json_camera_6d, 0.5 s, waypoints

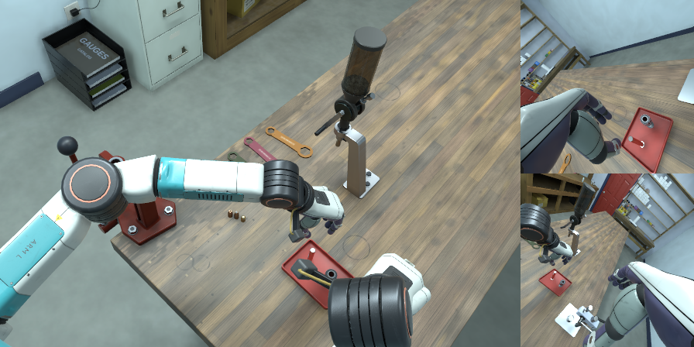R 157 180 680, -6 58 81, 68 -57 46, 93, tips 15 -10 122, 21 103 119, 4 105 123, -13 105 119, -28 101 98. L 127 122 1027, -6 58 81, -96 19 -21, 36, tips 15 -22 122, 21 -73 123, 4 -73 123, -13 -73 119, -28 -75 108. Camera 1085, 6 -58 -81
{"right": {"position": [0.157, 0.180, 0.680], "rotation": [-0.732, -0.580, 0.357, 0.678, -0.574, 0.459], "gripper": 0.093, "thumb": [0.015, -0.010, 0.122], "index": [0.021, 0.103, 0.119], "middle": [0.004, 0.105, 0.123], "ring": [-0.013, 0.105, 0.119], "little": [-0.028, 0.101, 0.098]}, "left": {"position": [0.127, 0.122, 1.027], "rotation": [0.280, 0.793, -0.540, -0.958, 0.194, -0.212], "gripper": 0.036, "thumb": [0.015, -0.022, 0.122], "index": [0.021, -0.073, 0.123], "middle": [0.004, -0.073, 0.123], "ring": [-0.013, -0.073, 0.119], "little": [-0.028, -0.075, 0.108]}}

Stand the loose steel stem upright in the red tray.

{"done": true}
